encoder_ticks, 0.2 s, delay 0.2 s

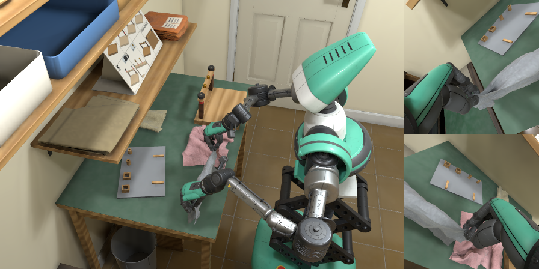R joints 73 17 -65 115 31 -107 73, 471 37 164, 2 1 -100, 100 0 2, 0, tips 16 34 124, 23 45 124, 5 45 124, -13 47 121, -27 49 109. L joints 99 92 -88 127 67 -60 40, 474 335 161, 2 0 -100, -100 2 -2, 0, tips 15 -34 124, 23 -47 124, 4 -48 126, -12 -47 122, -28 -49 110. Torso joints 197. Base. Camera 238 1164 1286, 17 -72 -67, -97 -24 0
2880,2241,1306,3354,2397,826,2882,0,16,34,124,23,45,124,5,45,124,-13,47,121,-27,49,109,3176,3099,1045,3495,2806,1370,2506,0,15,-34,124,23,-47,124,4,-48,126,-12,-47,122,-28,-49,110,197,0,0,2048

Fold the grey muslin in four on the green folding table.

2880,2241,1306,3354,2397,826,2882,0,17,51,118,20,37,120,5,41,122,-12,47,121,-27,49,109,3176,3098,1046,3494,2807,1370,2505,0,17,-53,117,20,-36,120,5,-41,122,-12,-47,122,-28,-49,110,198,0,0,2048
